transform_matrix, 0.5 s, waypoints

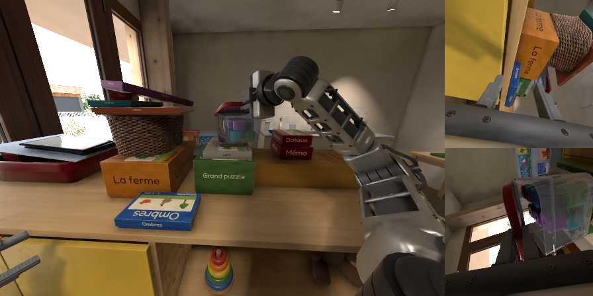R 433 -444 300, 90 -39 -19, -17 10 -98, 13. L 543 81 15, 31 -95 0, 0 0 100, 53. Camera 110 -62 294, 72 -64 -27, -66 -75 0
right matrix: -0.397 -0.170 0.902 0.433 -0.918 0.096 -0.386 -0.444 -0.021 -0.981 -0.194 0.300; gripper: 0.013
left matrix: 0.951 0.005 0.310 0.543 0.310 0.000 -0.951 0.081 -0.004 1.000 -0.002 0.015; gripper: 0.053

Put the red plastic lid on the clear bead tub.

right matrix: -0.396 -0.130 0.909 0.426 -0.918 0.070 -0.390 -0.440 -0.013 -0.989 -0.147 0.289; gripper: 0.028
